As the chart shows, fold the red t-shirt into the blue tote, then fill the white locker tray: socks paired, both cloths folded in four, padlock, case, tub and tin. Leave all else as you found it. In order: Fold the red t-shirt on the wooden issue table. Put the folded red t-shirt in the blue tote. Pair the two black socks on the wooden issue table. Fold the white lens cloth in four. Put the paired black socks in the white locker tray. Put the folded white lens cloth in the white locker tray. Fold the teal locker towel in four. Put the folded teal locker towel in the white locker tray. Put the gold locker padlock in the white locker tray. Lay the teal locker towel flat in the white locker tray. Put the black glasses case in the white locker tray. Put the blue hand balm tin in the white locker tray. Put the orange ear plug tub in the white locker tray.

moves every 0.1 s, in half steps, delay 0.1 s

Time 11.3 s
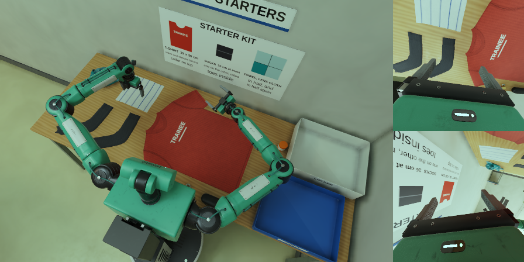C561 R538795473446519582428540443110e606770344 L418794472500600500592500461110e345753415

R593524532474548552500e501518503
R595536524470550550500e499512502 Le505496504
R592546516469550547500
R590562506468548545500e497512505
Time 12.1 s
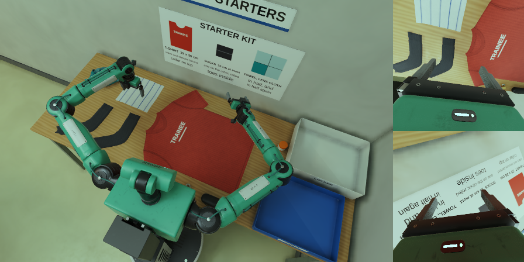C561 R576813480495538592406467509110e606773343 L418794472500600500592500461110e345754415

R553578458457542531500e494494508 L500502496
R543566454457540531500e493490510
R534566445457538531500
R539560439458546533500
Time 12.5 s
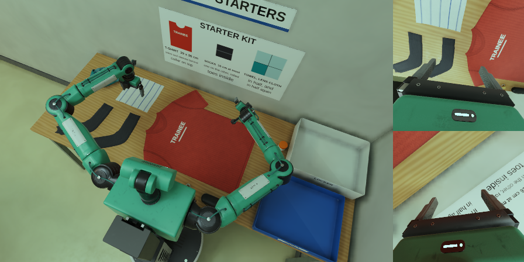C561 R587827473510564576424455547110e606771344 L419793472500600500592500460110e345752415

R554556432459560536500e496498505
R559548430461566537500e496496505
R551538429463566536500e496500509
R539530430465560532500e497506505
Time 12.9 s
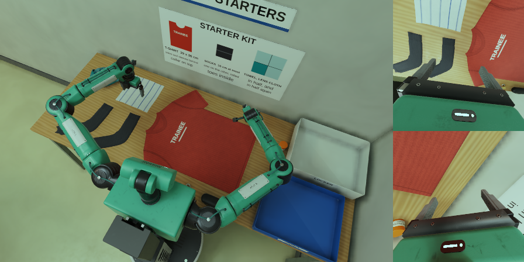C561 R597839460516585550463459583110e606771344 L419793472500600500592500461110e345753415

R529524432468554527500e497506507
R520518439469548523500e496504505
R513512444473544520500e495504511
R506508450476538518500e496504509
